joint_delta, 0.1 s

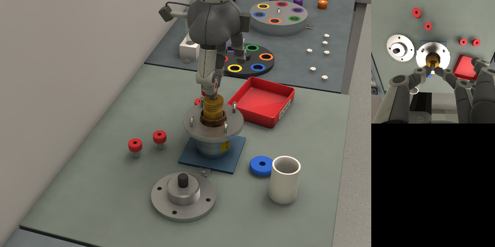R joints -13 15 -28 104 -13 74 52, 546 -95 178, 0 0 -100, 0 -100 0, 6, tips 0 -16 175, 30 98 175, 0 13 177, -30 107 171. Torso joints 666. Camera 325 706 711, 26 -75 -61, -95 -31 -2

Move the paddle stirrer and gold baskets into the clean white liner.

R493471498472459569491494t500521490i500497502m500467482r500500500
